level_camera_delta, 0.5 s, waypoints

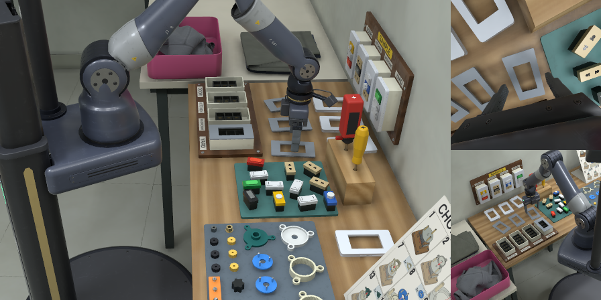R 205 899 1332, -2 100 0, -6 0 -100, 81. Base. Camera 943, 1 58 82, 100 -2 0

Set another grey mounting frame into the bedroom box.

R500524501500500499500 B500500500
